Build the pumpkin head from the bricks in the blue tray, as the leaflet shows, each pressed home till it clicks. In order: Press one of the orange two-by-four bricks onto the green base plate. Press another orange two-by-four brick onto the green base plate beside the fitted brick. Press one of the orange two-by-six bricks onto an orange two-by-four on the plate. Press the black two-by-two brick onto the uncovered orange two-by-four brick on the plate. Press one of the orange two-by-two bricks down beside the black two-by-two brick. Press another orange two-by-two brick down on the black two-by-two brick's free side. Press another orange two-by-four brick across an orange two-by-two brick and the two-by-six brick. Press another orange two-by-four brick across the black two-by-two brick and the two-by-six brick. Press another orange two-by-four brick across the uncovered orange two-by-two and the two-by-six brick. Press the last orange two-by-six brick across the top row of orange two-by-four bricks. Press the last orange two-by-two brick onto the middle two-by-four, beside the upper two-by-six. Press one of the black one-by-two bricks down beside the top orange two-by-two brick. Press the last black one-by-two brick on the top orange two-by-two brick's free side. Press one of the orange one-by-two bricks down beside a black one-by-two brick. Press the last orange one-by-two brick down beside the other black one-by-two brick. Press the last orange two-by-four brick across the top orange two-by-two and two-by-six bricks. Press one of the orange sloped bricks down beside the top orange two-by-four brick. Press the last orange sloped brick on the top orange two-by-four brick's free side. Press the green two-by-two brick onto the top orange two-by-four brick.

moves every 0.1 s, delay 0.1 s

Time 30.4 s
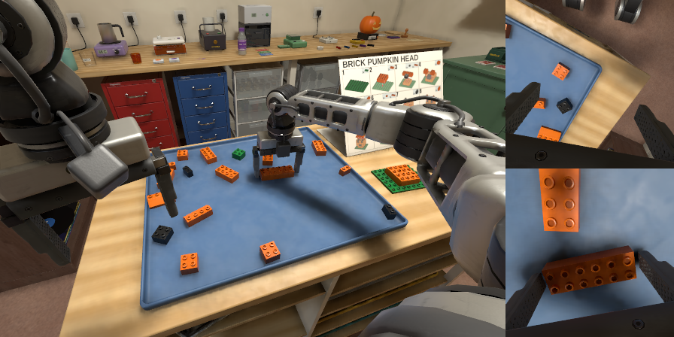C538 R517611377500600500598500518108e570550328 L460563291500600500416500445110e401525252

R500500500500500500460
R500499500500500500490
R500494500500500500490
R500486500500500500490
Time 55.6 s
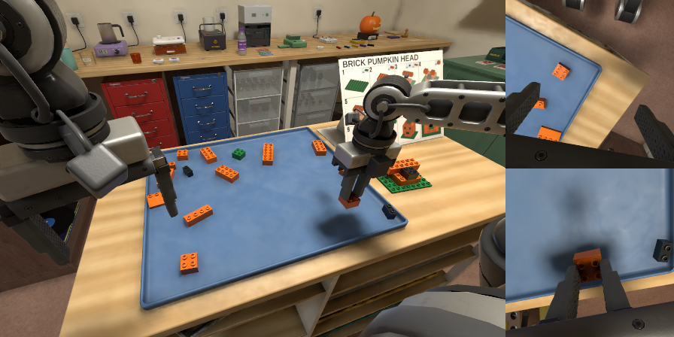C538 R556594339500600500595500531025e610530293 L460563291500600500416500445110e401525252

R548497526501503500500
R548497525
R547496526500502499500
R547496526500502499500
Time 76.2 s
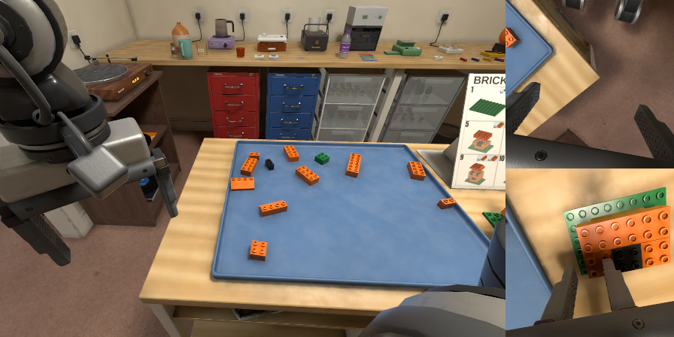C538 R644602325500600499599500486031e618525262 L460563291500600500416500445110e401525252

hold
R495493502500500500513
R488487505
R474487510500501500500
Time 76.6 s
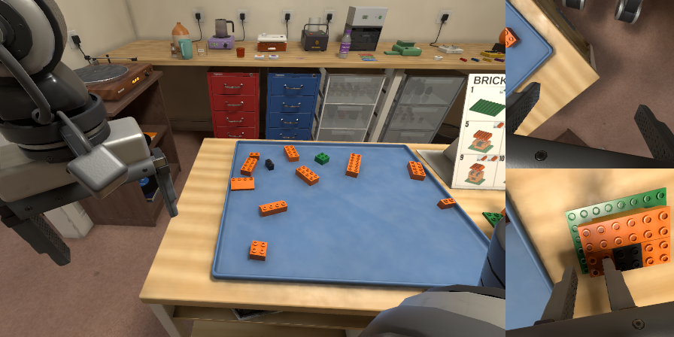C538 R643600326500600499599500486039e618524262 L460563291500600500416500445110e401525252

R460491516500502500500
R451496519500502500500e499497509
R448500520e499500514
R448501521500502501500e499503517
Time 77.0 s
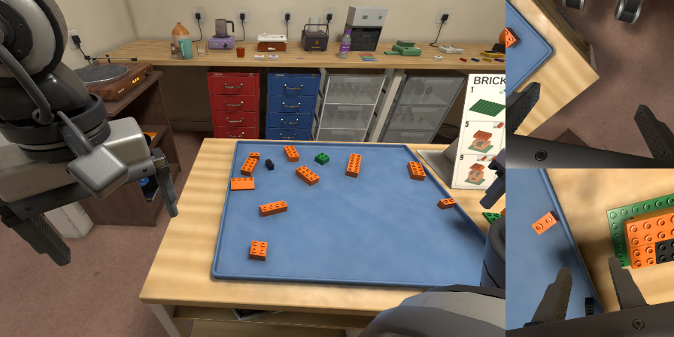C538 R627596332500600499599500484044e617521264 L460563291500600500416500445110e401525252

R449501521
R449501521500502500500
R448501520500502500500
R448501520501502500500
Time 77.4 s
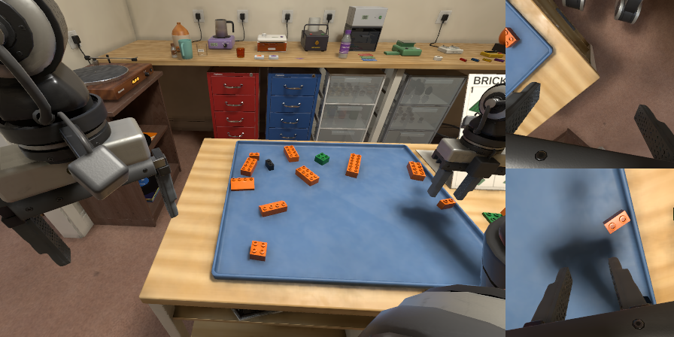C538 R604597341500600499598500482044e616523274 L460563291500600500416500445110e401525252

R449501520
R449501521500502500500
R448501521500502501500
R449501521500502501500
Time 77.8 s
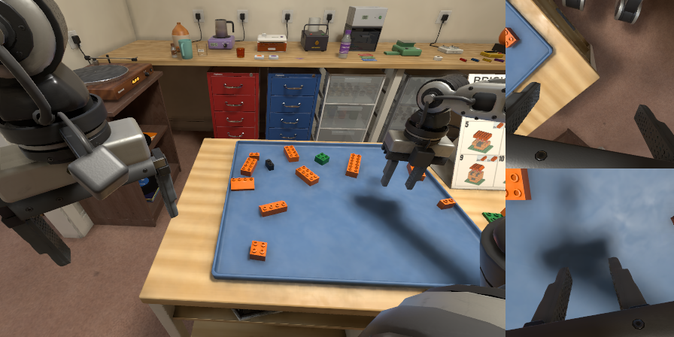C538 R582597350500600499598499479044e613527287 L460563291500600500416500445110e401525252

R449501520500502500500
R449501520500502500500
R449501521
R449501521501502500500
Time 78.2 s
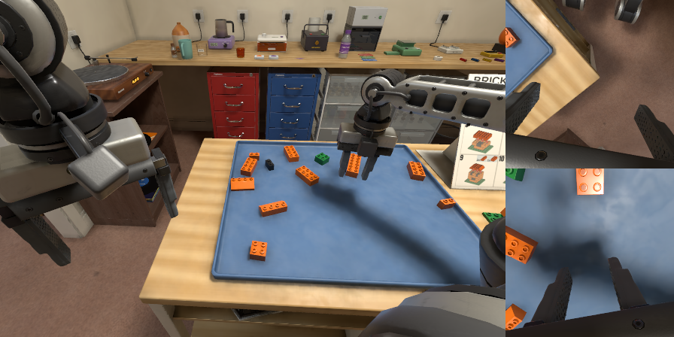C538 R559597359500600499597500476044e604537304 L460563291500600500416500445110e401525252

R448501521501502500500e464517534
R448501520500502500500e461511532
R449501520e458510529
R449501520501501500500
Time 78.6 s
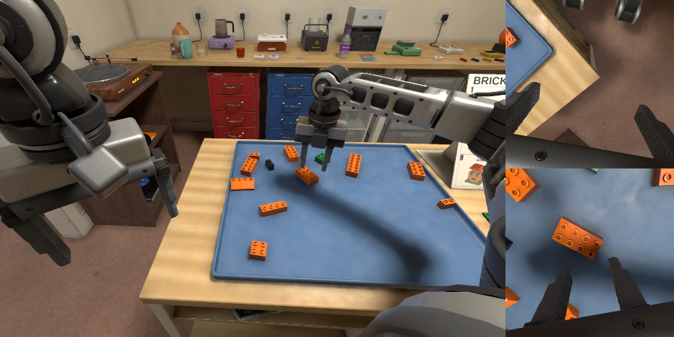C538 R539598367500600499597500474044e588544319 L460563291500600500416500445110e401525252

R449501521501502500500
R448501521501502500500
R449502520
R454505518501501501500
